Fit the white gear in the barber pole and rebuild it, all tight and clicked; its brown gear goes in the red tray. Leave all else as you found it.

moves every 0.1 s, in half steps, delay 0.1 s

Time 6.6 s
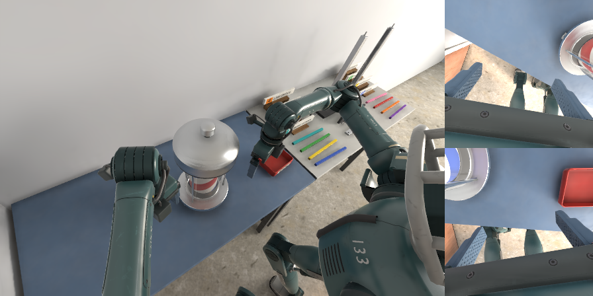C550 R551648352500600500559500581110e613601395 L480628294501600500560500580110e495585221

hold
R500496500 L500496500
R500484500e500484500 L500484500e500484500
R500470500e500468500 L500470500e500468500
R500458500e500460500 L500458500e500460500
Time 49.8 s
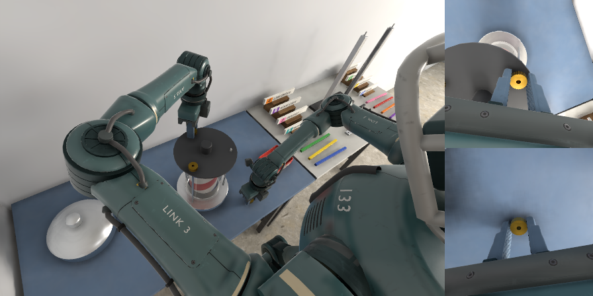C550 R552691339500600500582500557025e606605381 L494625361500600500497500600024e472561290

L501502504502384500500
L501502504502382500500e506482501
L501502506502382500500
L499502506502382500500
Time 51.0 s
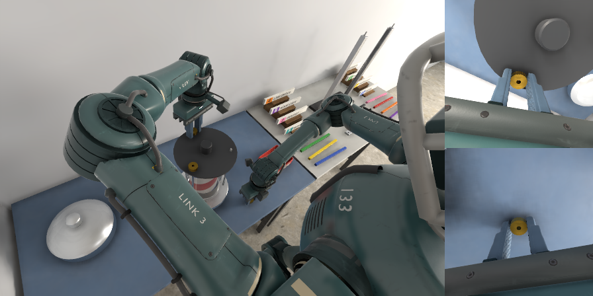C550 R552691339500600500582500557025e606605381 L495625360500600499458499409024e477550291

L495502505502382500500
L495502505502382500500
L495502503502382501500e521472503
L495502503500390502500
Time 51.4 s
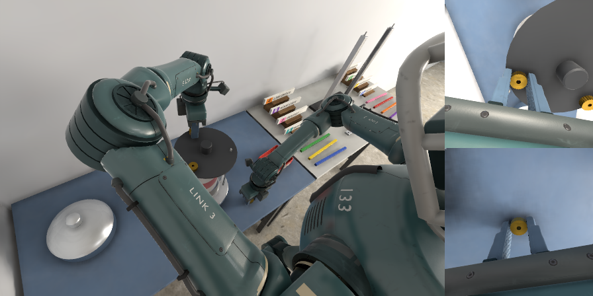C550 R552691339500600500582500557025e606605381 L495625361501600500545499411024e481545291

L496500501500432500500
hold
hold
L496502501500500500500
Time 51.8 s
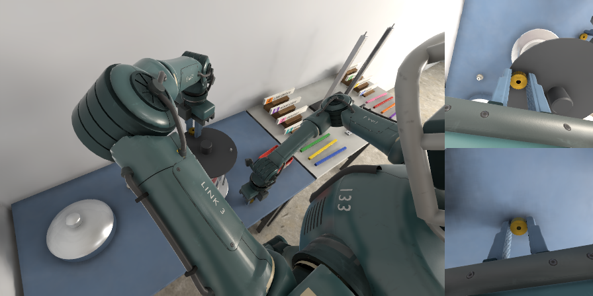C550 R552691339500600500582500557025e606605381 L495625361500600500577500436024e482543292

L496502501500500500510
L496502501500500500509
hold
hold
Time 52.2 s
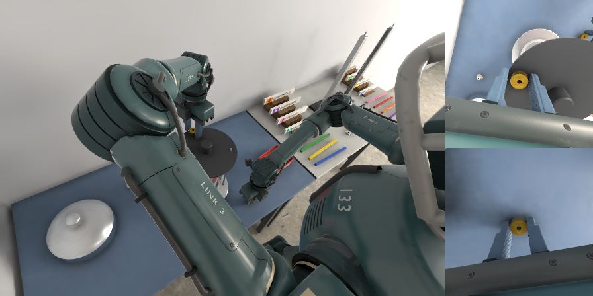C550 R552691339500600500582500557025e606605381 L494625361500600500577500437033e482543292

L500500500500510500500
L500500500500550500500
L500500500500594500500
L498500500500614502500
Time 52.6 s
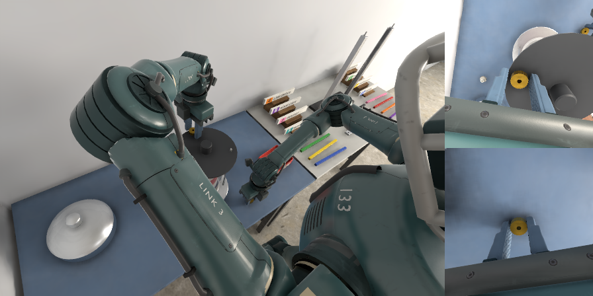C550 R552691339500600500582500557025e606605381 L494625361500600500558500419033e480546291

L499502502500616502500
L498502500498616500500
L498500500498618500500
L498500500500618500500
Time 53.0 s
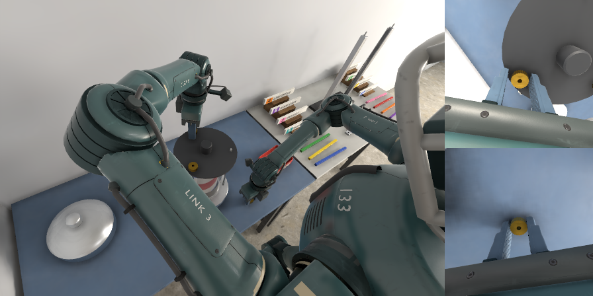C550 R552691339500600500582500557025e606605381 L494625361500600500473500404033e477551291

L498502500500616500500e491514498
L500502500500616500500
L500500502500618502500
L498502500500618502500
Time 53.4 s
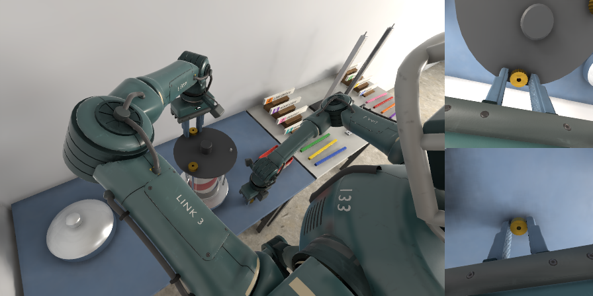C550 R552691339500600500582500557025e606605381 L494625361500600500408500460033e474555290

L498502500498618500500
L500500500498618500500
L500500500500616500500e496508499
L500502500500616500500
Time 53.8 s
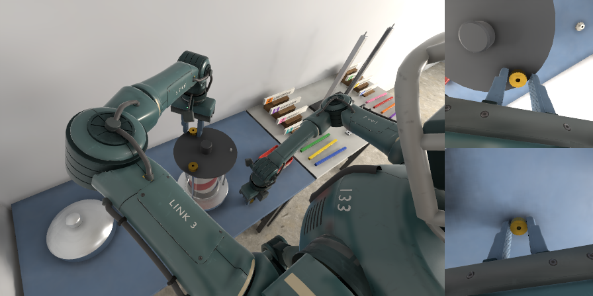C550 R552691339500600500582500557025e606605381 L495625361500600500412500547033e473558290

L499502502500618500500
L499502502500618500500
L498500500500616500500
L500500500498618500500
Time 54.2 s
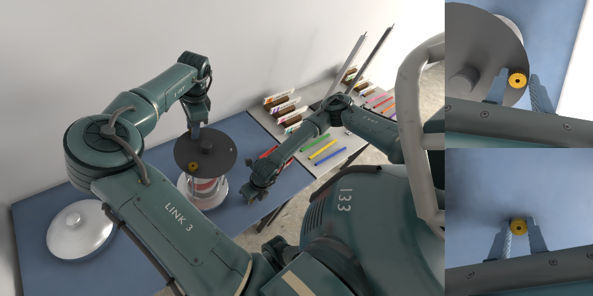C550 R552691339500600500582500557025e606605381 L494625361500600500482500598033e471562290

L498500500499618502500
L500502500500618500500e498506500
L500502500500608500488
L500502500500568500500
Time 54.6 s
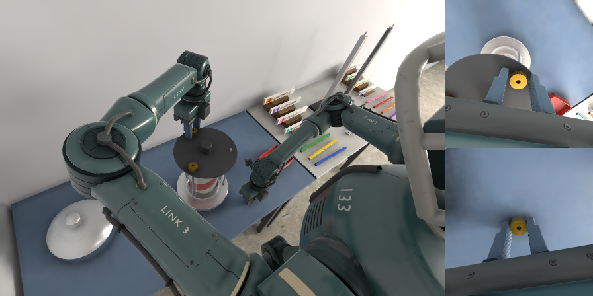C550 R552691339500600500582500557025e606605381 L494625361500600500557500582033e471563290

hold
L498500500
L498500500500492500500
L498500500500450500494
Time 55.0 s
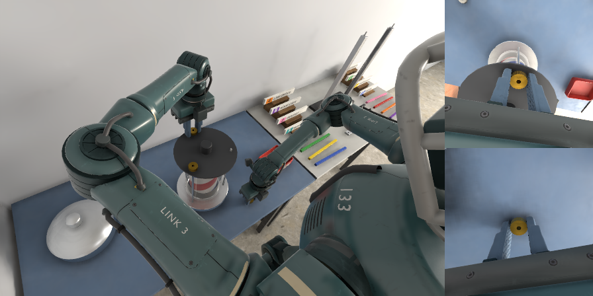C550 R552691339500600500582500557025e606605381 L495625361500600500578500563025e471564290

L498500500500406500500
L498500500500386500500
L499500502500382500500e506482501
L499500502500382500500
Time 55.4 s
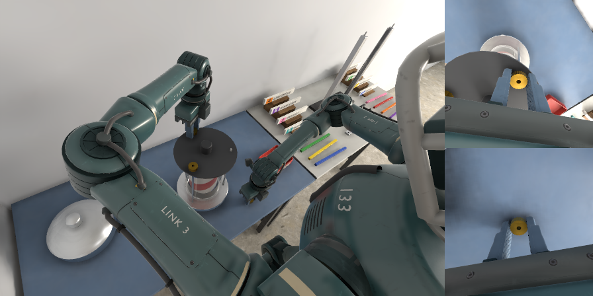C550 R552691339500600500582500557025e606605381 L494625361500600500520500598024e472562290

L499500502500382500500
L499500502502382500500
L499500504502382500500
L499500504502384500500e506482501
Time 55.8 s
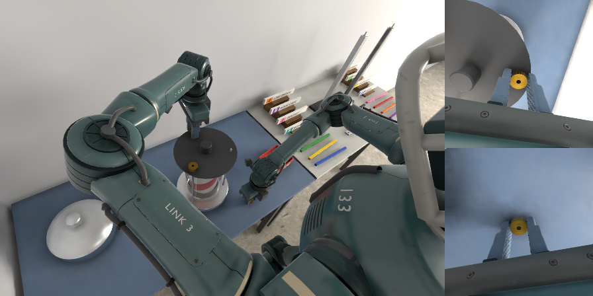C550 R552691339500600500582500557025e606605381 L494625360500600499436500577024e472559290

L499500504502384500500
L499500506502382500500
L497500507502382500500e511480504
L497500507502382500500
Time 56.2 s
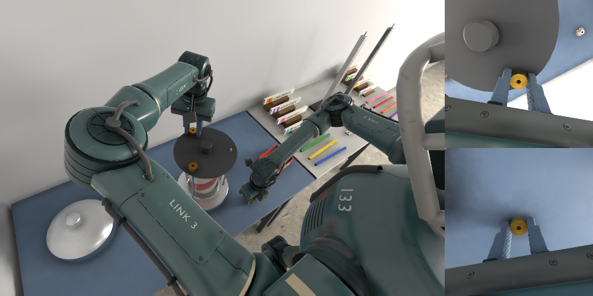C550 R552691339500600500582500557025e606605381 L495625360500600499400500498024e474555290

L497500507502382500500
L497500505502382500500
L499500504502382501500
L499500504500382500500
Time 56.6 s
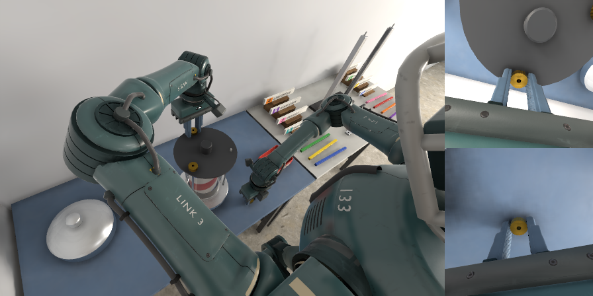C550 R552691339500600500582500557025e606605381 L495625361500600500439500421024e476552290

L499500504500382500500e517474504
L499500504502382500500
L499500504502384500500
L499500504502384500500
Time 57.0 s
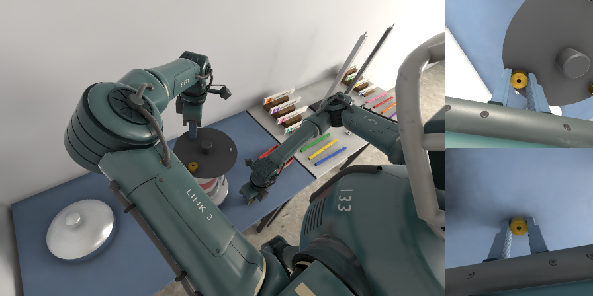C550 R552691339500600500582500557025e606605381 L494625361500600500524500403024e479547291

L499500504502390500500
L499500504500432500500
L499500504500476500500
hold
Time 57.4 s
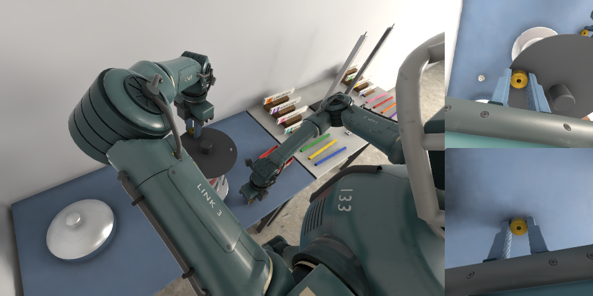C550 R552691339500600500582500557025e606605381 L494625361500600499577499436024e481544292

hold
L499502502500500500500
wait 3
L500502502500502500510
L500502502500502500509
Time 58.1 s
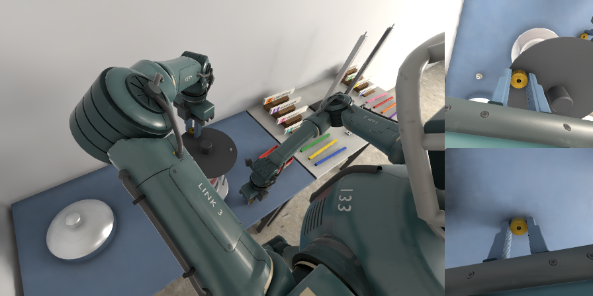C550 R552691339500600500582500557025e606605381 L494625361500600499578500437024e482544292

hold
L498500500
L498500500500504500500
L499500502500538500500
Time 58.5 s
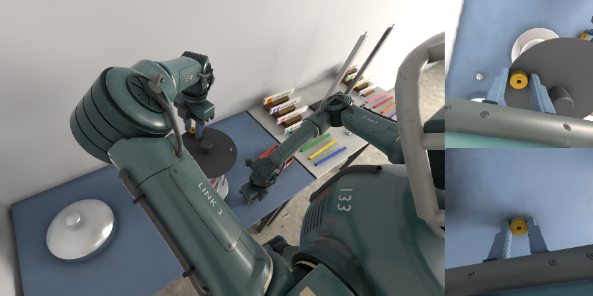C550 R552691339500600500582500557025e606605381 L494625361500600499577500436033e481544292

L500500502500582500500
L500500502500606500500
L500502500500610500500
L498502500500610500500
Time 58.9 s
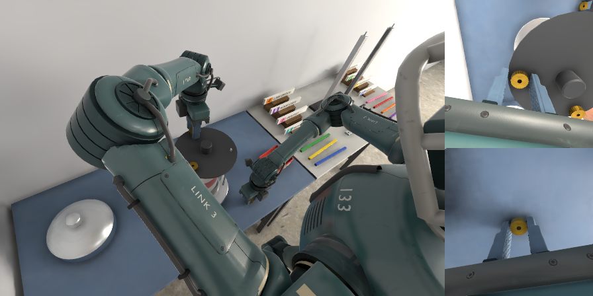C550 R552691339500600500582500557025e606605381 L495625361500600500525500403033e478548291

L498500500500612500500
L498500500500612500500
L498500500500610500500
L500502500500610502500e494512499
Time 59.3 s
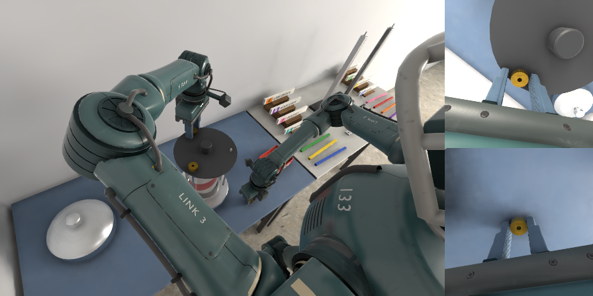C550 R552691339500600500582500557025e606605381 L494625361500600500453500412033e476552290

L500502502500612502500
L500500502500612500500
L498502500498610500500
L498502500498610500500
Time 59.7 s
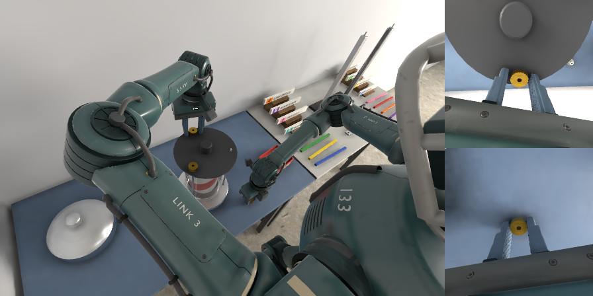C550 R552691339500600500582500557025e606605381 L494625361500600500401500487033e473557290

L500500500500612500500
L500500500500612500500e495508497
L498502500500610500500
L499500502500610500500
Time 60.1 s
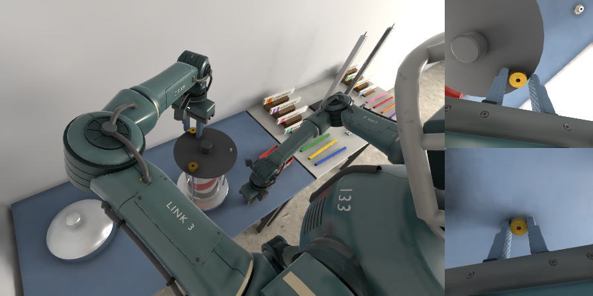C550 R552691339500600500582500557025e606605381 L494625361500600500418500558033e472559290

L498502500500610500500
L500502500500612502500
L500500500500608502488
L500500500498574500500
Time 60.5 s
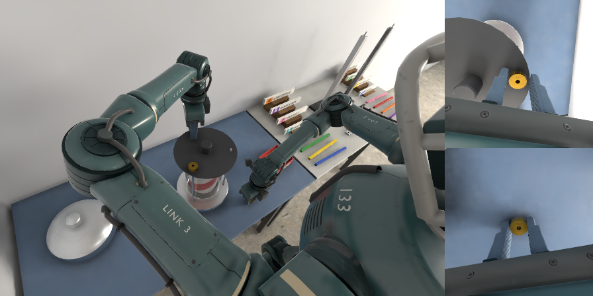C550 R552691339500600500582500557025e606605381 L494625361500600501499499600033e471563290

hold
hold
L499502502500498500500
L499500502500462500495e504488501
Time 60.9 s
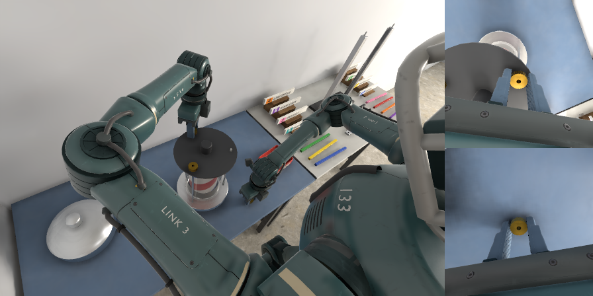C550 R552691339500600500582500557025e606605381 L494625361500600500521500598024e471563290

L499500502500416500500
L499500502500394500500
L499500502500388500500
L499500504502388500500
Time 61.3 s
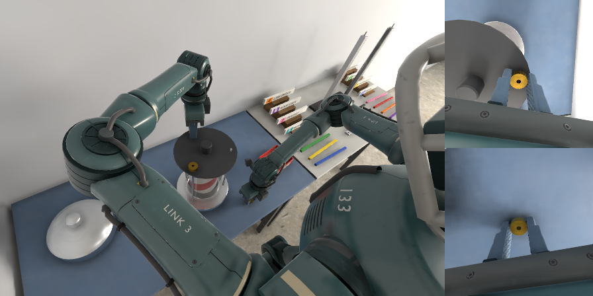C550 R552691339500600500582500557025e606605381 L494625361500600500461500592024e472561290

L499500504502388500500e506482501
L499500504502386500500
L499500504502386500500
L499500506502388500500
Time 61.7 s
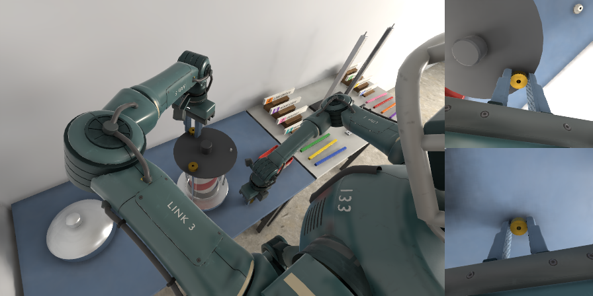C550 R552691339500600500582500557025e606605381 L495625360500600499405500532024e473557290

L497500507502388500500e509480502
L497500507502386500500
L497500507502386500500
L497500507502388500500
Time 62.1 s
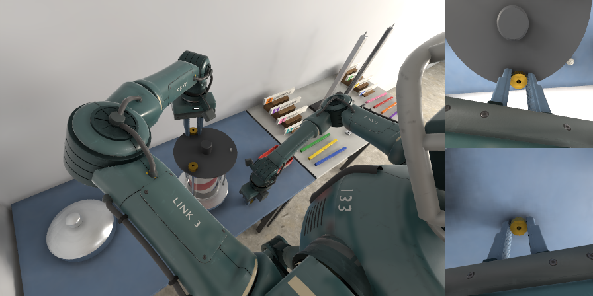C550 R552691339500600500582500557025e606605381 L495625360500600499409500459024e474555290

L497500505502388501500
L497500505502386501500e513478501
L497500505502386500500
L497500505502388500500
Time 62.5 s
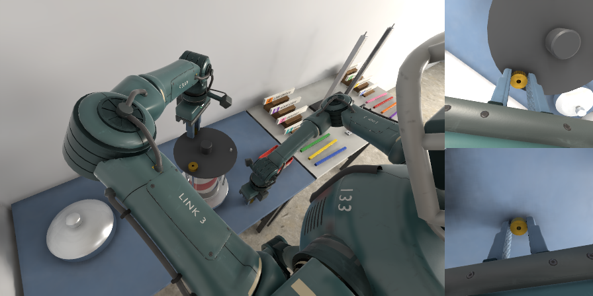C550 R552691339500600500582500557025e606605381 L495625361500600499470500405024e476551290

L497498505502388500500
L497496503502386500500e519470502
L497494503502390500500
L499496502500426500500
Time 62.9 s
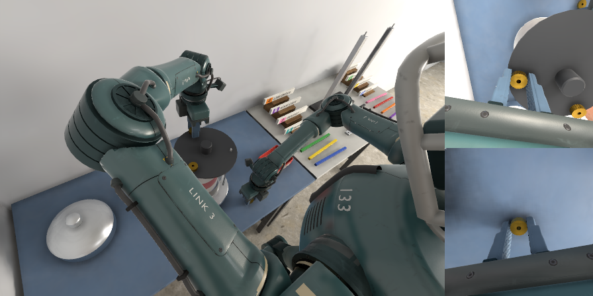C550 R552691339500600500582500557025e606605381 L495624361500600500560500420024e481544291

L499500502500470500500
hold
hold
R500500500
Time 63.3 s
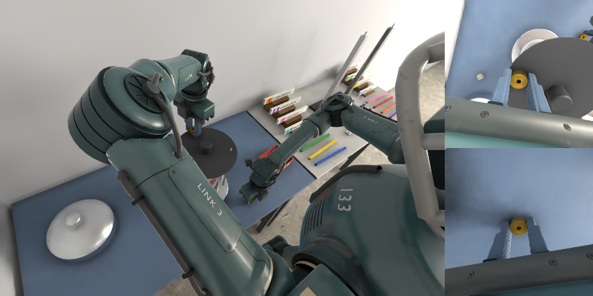C550 R552691339500600500582500557025e606605381 L495624361500600500577500436024e481544291

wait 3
R498500500500500500515 L498496500
L498482500
L498468500500504500500
L492466500500526500500
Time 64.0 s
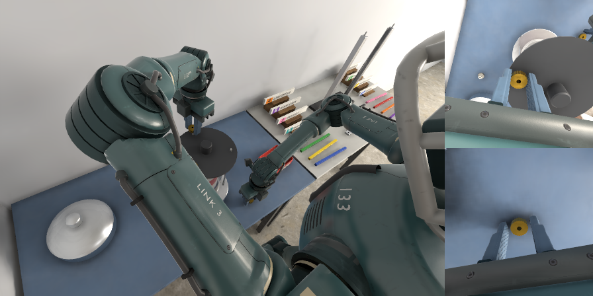C550 R552691339500600500582500557040e606605381 L494620361500600500577500436024e481542290

L479474499498552500500
L467490498498574500500
R500496500500502500500 L463506499500590500500
R502476500500508500500 L461516499500598500500
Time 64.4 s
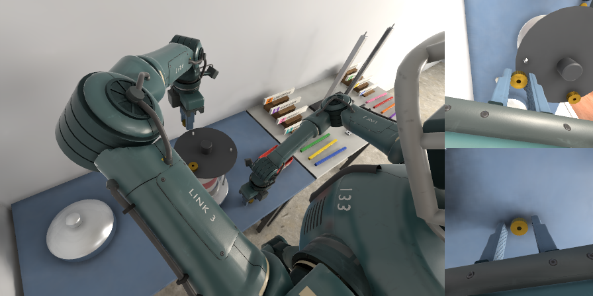C550 R552690339500600500582500557040e606605381 L488617361500600500533500406024e477546288

R502448500500522500500 L458520497500598502500
R502422500500554500500 L461524499500598502500
R502406500500584500500 L461526499500598502500
R501400498500598500500 L462526497500598500500
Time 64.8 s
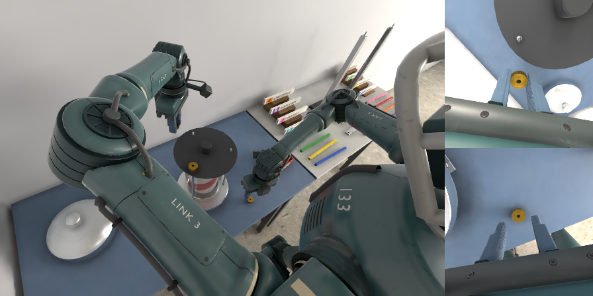C550 R552674339500600500598500521040e609599383 L479622361500600500460500408024e473553287

R498398499500600502500 L464526494500598500500e486522493
R495400497500600502500 L465526492500598502500
R491404498498600500500 L467526489500598502500
R483408496498600500500 L470526486500600500500
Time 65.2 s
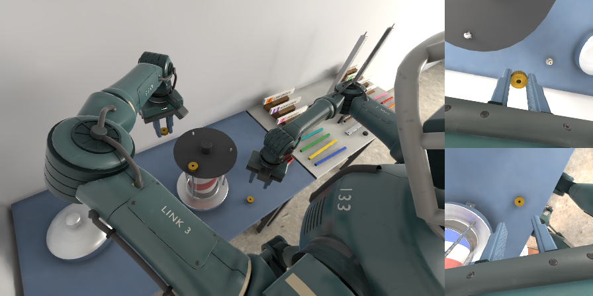C550 R551652339500600500585500448040e610593385 L472628359500600500408500460024e469559285

R476412493500600500500e471462499 L472526484500600500500
R470416493500602500500e464458496 L475526481500598500500
R463422492498602500500e459462491 L478526478500598500500
R455428490498600500500 L480526476500598500500
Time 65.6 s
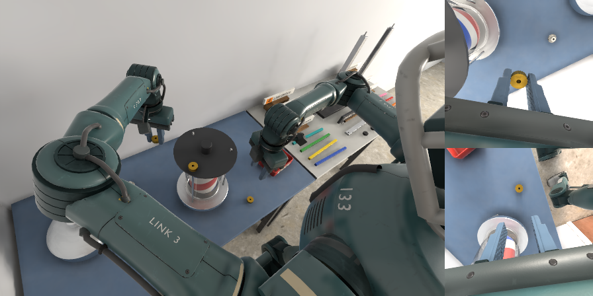C550 R544634338500600500525500403040e603585384 L466634355500600500406500533024e465564281

R448432488500600500500 L481526472499598502500
R439438486500600500500 L482526469499598502500
R431442485500600500500 L486526466500598500500
R421450486500600500500e436454464 L487528464500600500500e484512467
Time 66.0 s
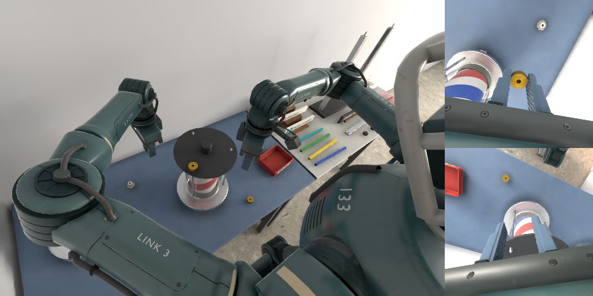C550 R531620335501600500451500413040e590576379 L462640348500600500454500589024e461568274

R414456483500600502500e438438457 L489530462498600500500e487512470
R416464483500600502500e441444452 L489538463498598500500e487520472
R420472484500600502500 L491550463500596500500e487526470
R425484485500600502500 L489570463500596500500e489528472
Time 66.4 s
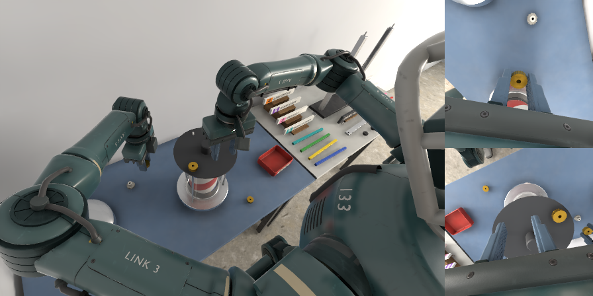C550 R514612332500600500407500462040e580567371 L460647341500600500518500598024e459571269

R431496487500600500500 L490586465498590500500
R442512491500600500500 L493598471498574500500
R455526492500594502500 L493604479500556500500
R472534496500576502500 L495606487500538500500
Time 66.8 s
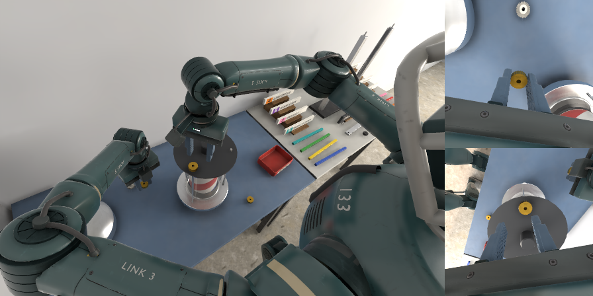C550 R499613329501600500410501544040e567565359 L458669333500600500574500567024e457582266

R487536499500556502500 L498604492500524502500
R496524501500530502500 L499588496500512502500
L500566498
L500542500
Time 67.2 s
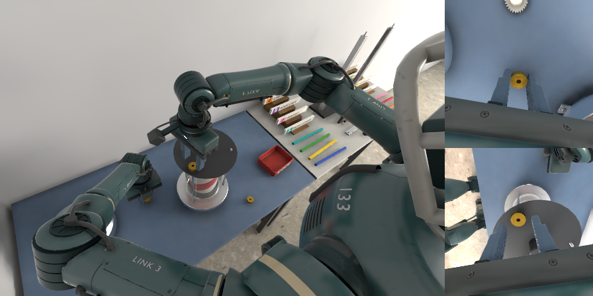C550 R497618329500600500425500566040e566567358 L458687332500600500582500558024e459591269

L500524500500500500500
hold
L500506500
hold
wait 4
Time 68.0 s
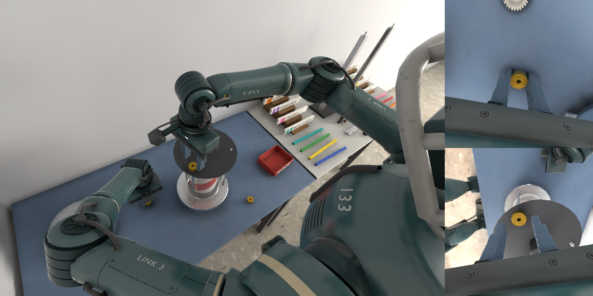C550 R498618329500600500425500566040e567567358 L458691332500600500582500557024e460594270

hold
R496518501
R496534499
R496534499
R498522500500500500478
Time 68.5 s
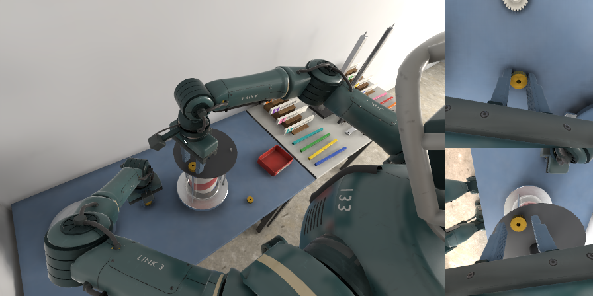C550 R497624329500600500425500566040e566569358 L458691332500600500582500557024e460594270

R499512502
hold
hold
hold
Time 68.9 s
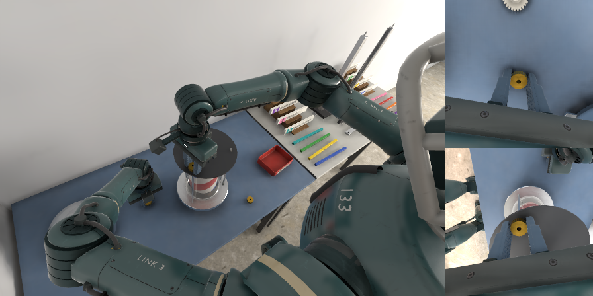C550 R497625329500600500425500566024e566570359 L458691332500600500582500557024e460594270

hold
R499500502500494500500
R497500503500454500490
R497500503500410500500
R497500503500390500500
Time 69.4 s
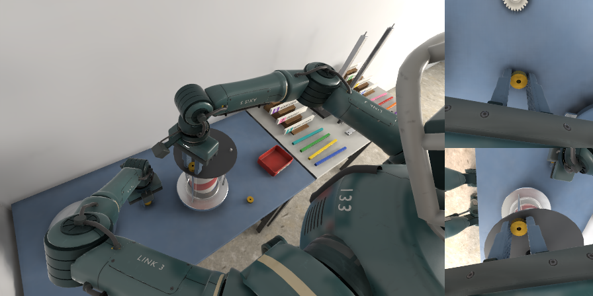C550 R497625329500600500407500536024e566571359 L458691332500600500582500557024e460594270

R497500503500386500500
R497500503500386500500
R497500503500386500500
R495500503502386500500
